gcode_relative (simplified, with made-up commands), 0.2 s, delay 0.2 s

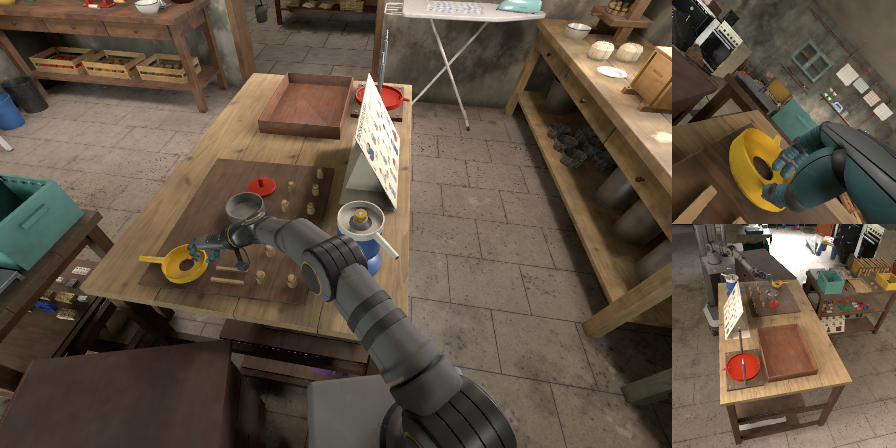R 528 460 54, 7 43 -90, 14 89 43, 16, tips 13 25 105, 17 53 106, 4 54 105. Base. Head -6 49. Camera 18 152 741, 66 -7 -75, -10 -99 0

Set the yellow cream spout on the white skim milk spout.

G91 G1 X0.2 Y-0.4 Z-1.2 A0.0 B0.0 C0.0 S15.8
